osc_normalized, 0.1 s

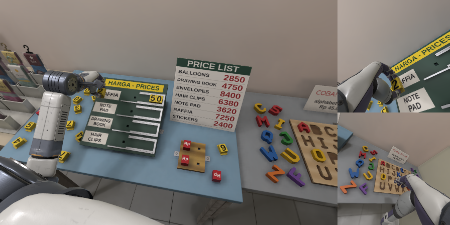R 470 -391 208, 0 0 -100, 98 -18 0, 96, tips 15 -12 123, 21 106 124, 4 106 125, -13 107 122, -28 104 102. L 490 530 152, 23 8 -97, -90 -35 -25, 29, tips 15 -25 124, 23 -69 125, 6 -69 125, -10 -43 56, -22 -42 51. Base. Head 25 49. Camera 120 32 638, 59 27 -76, 42 -91 0

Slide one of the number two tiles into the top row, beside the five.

[0.000, 0.000, 0.000, 0.000, 0.000, 0.000, -1.00, 0.000, 0.000, 0.000, 0.000, 0.000, 0.000, 0.000, 0.000, 0.000, 0.000, 0.000, 0.000, 0.000, 0.000, 0.000, 0.063, -0.158, 0.004, 0.015, -0.028, -0.045, 0.71, 0.000, 0.000, 0.000, 0.000, 0.000, 0.000, 0.000, 0.000, 0.000, 0.000, 0.000, 0.000, 0.000, 0.000, 0.000, 0.000, 0.000, 0.000, 0.000, 0.000]
